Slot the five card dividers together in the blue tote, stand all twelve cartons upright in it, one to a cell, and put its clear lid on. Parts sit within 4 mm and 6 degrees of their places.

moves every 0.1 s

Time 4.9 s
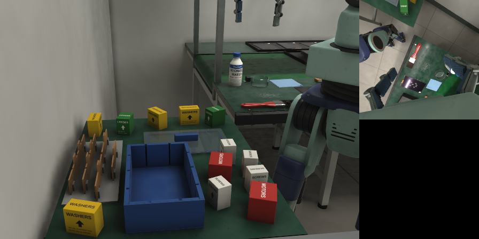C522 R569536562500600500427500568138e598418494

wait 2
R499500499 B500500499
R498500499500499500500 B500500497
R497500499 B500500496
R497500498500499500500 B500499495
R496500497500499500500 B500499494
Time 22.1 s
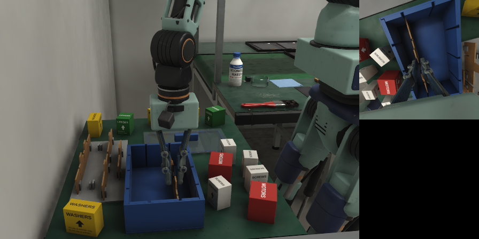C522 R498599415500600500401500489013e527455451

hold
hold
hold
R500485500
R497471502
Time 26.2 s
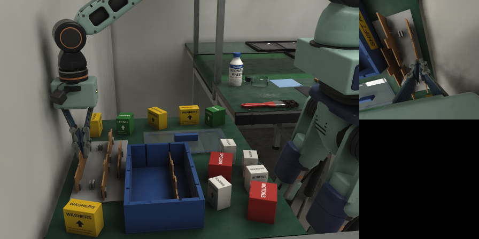C522 R441598441500600500401500489002e514486468

R509467494e506471506
R519467487
R529473481
R536481476
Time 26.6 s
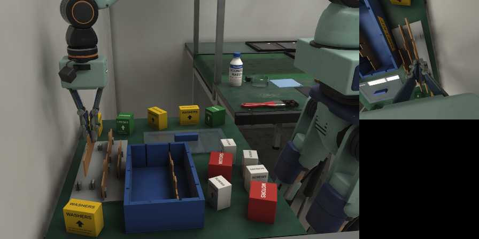C522 R450583435499600500401499489002e518471469

R539489473
R540492472
R541494473
R540494473
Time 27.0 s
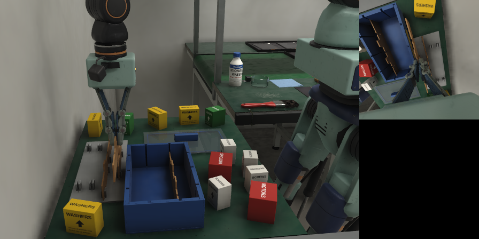C522 R468580424499600500401499489002e524457465

R539495473
R536497475
R528502481
R518506487
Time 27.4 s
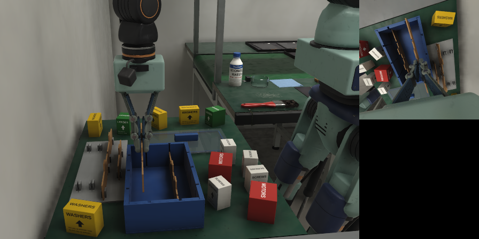C522 R482579414500600500401500489002e529450459

R509508493
R503507498
hold
R500501500
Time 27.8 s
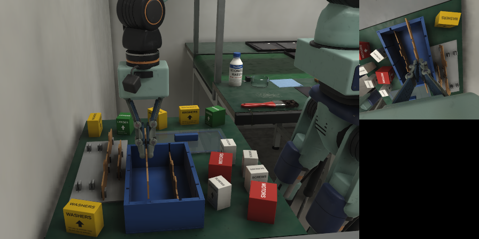C522 R483582413500600500401500489002e528451458

hold
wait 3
R500501500
R500503500
R500505500
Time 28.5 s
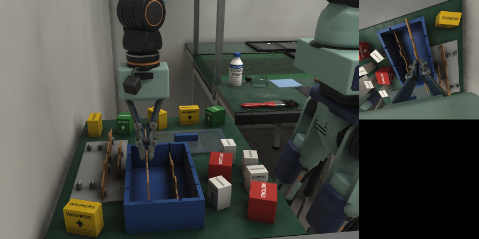C522 R483583413500600500401500489002e528451458

R500506500
R500506500
R500505500
hold
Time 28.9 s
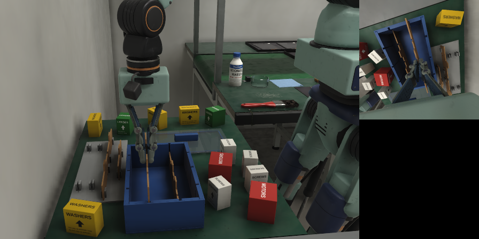C522 R483585413500600500401500489002e527452457

hold
hold
R500509500
R500518500
R500522500
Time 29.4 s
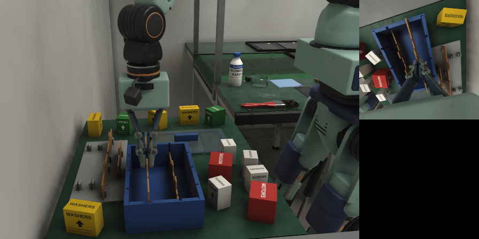C522 R483589413500600500401500489002e526455456

R500521500
R500521500
R500520500
R500513500
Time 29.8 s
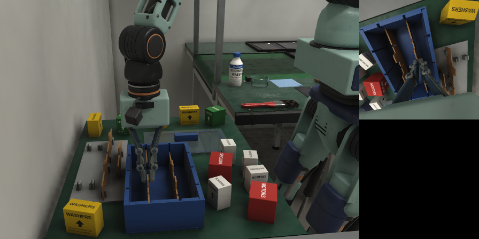C522 R483598413500600500401500489002e523461454

R500506500500500500510
R500502501501500500507
hold
hold
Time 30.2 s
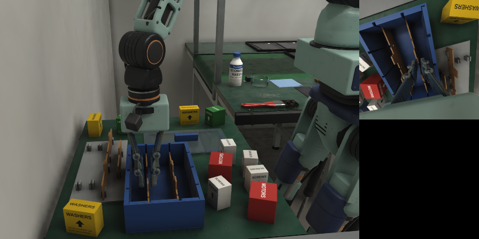C522 R483600413500600501401500489013e523462453

hold
hold
R500488500
R498476501
R490465504
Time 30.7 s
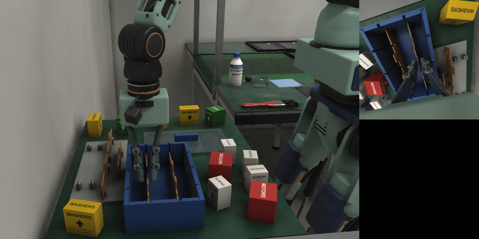C522 R483596413500600501401500489013e524459454

R482464508
R470472512499500500500
R462485516
R459497518
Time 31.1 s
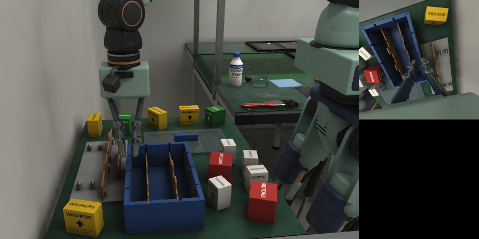C522 R471583418500600500401500489013e524457461

R461503516
R471508512
R483512507
R491511503
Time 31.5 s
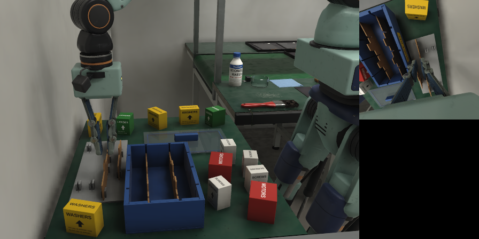C522 R459585423501600500401501489013e519466462

R497508501
hold
hold
hold
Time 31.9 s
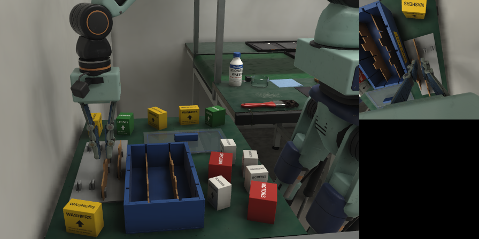C522 R458588424500600500401500489013e519468462

hold
hold
R500510500
R500520500e495513500
R500520500e495514501
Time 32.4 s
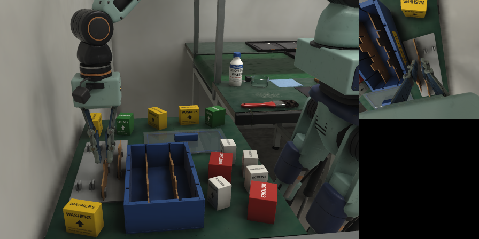C522 R458592424500600500401500489013e518471462

R499512500
R500505500
hold
hold
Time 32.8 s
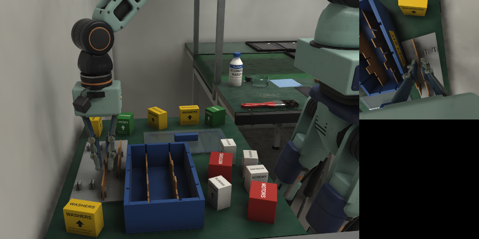C522 R458595424500600500401500489013e517473462

R500499500500500500487
R500500500
hold
hold
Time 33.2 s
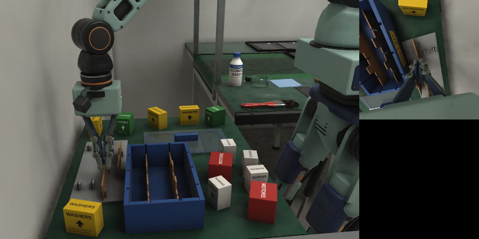C522 R458595424500600500401500489002e517473462

hold
hold
R500487500
R501473499500501500500
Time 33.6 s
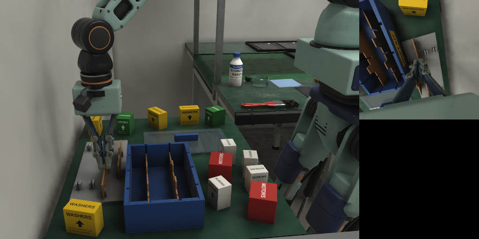C522 R458593424500600500401500489002e518472462

R506461495500505500500
R512459490500511500500
R516468486500520500500
R519480485500528499500
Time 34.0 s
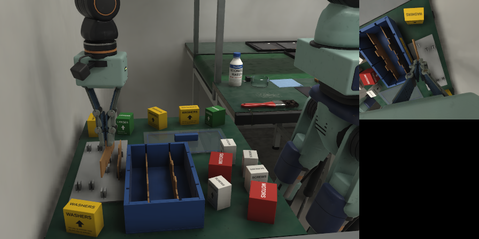C522 R462577420499600500400499506002e523458461

R520489484500533499500
R521493483500534499500
R522496482500534499500
R522498483500533500500
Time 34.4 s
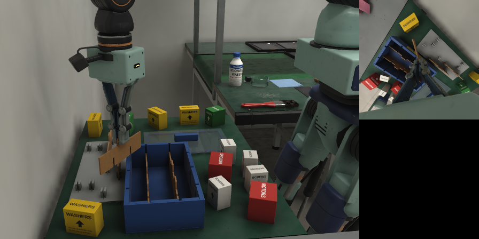C522 R471574413500600500415500553002e529451454

R522499482500533500500
R522500482500533499500
R522501482500534499500
R522501482500533499500
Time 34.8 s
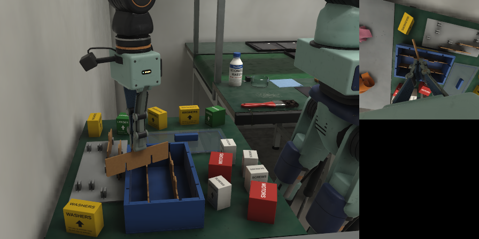C522 R481574406500600500451500587002e535446445

R522501482500531500500
R523503482501527500500
R519507484500517500500
R514511488500507500500
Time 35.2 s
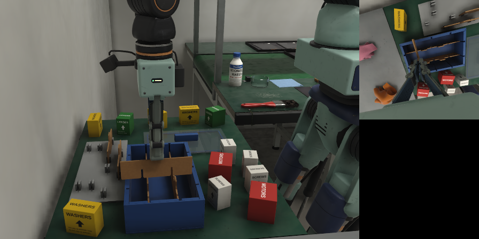C522 R491575398500600501487499599002e540444436

R508510495500502499500
R503506498
R500503500
hold
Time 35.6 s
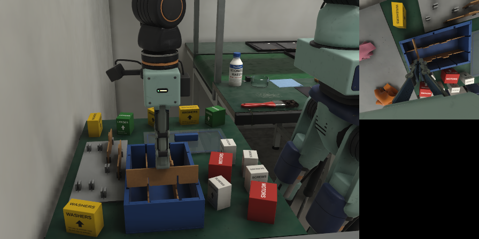C522 R493578397501600501489499599002e540445435

hold
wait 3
R499501501499500501500
R499503501
R500505501
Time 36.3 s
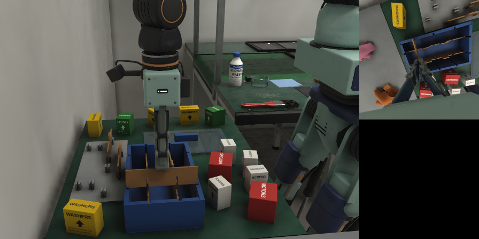C522 R492579397500600500489500599002e540445435

R500506500
R500506500
R500506500
R500506500
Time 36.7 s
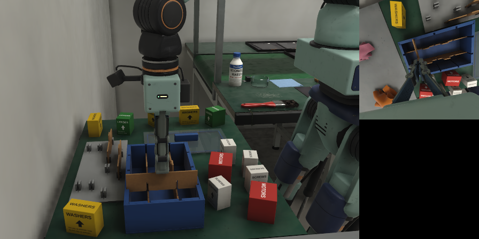C522 R492582397500600500489500599002e539447435

R500506500
R500505500
R500505500
R500506500
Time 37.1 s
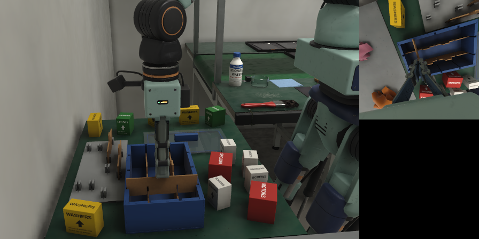C522 R492584397500600500489500599002e538448434

R500506500
R500506500
R500505500
R500503500
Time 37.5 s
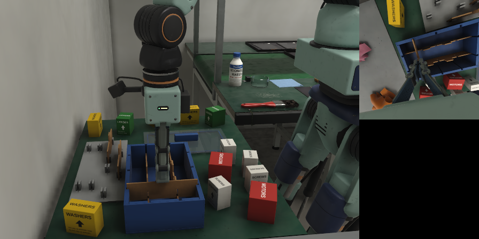C522 R492587397500600500489500599002e537450433

R499501500
hold
hold
R500508500
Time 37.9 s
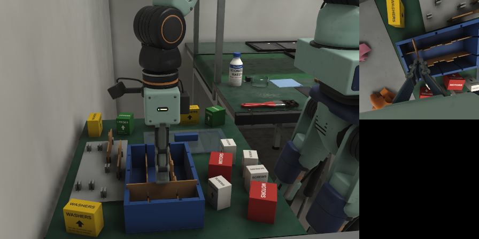C522 R492587397500600500489500599002e537450433

R500516500
R499520500
R500518500
R500513501
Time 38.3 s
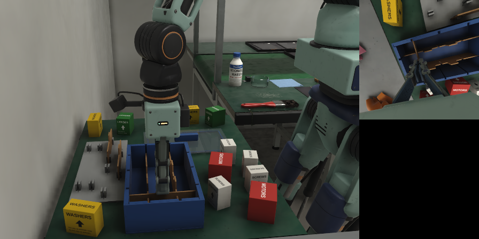C522 R492594397500600500489500599002e535455431

R500506501500500500510
R500502500500500500507
R500502500
hold
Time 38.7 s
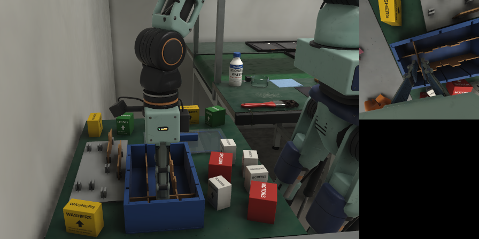C522 R492596397500600500489500599013e534456431

hold
hold
R498486502e501491507
R496474507500502500500e504483513
R488473521500509500500
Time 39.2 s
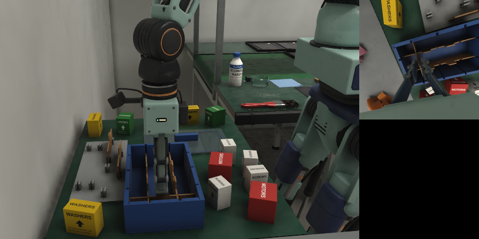C522 R491590399500600500490500600013e535452434

R481481534500518499500
R476489541500526499500
R476495542500531500500
R477498541500533500500
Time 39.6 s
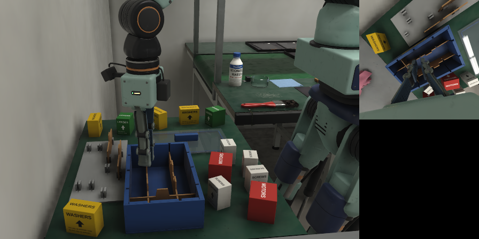C522 R482585414500600500525500597013e534449441

R477499540500533500500
R476499541500533500500
R476499541500534500500
R477499541501534500500
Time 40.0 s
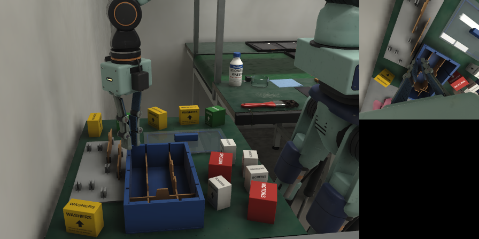C522 R473584429500600499564500577013e531451447

R477499540501533500500
R477498540500533501500
R477499541500532501500
R477499540500527500500
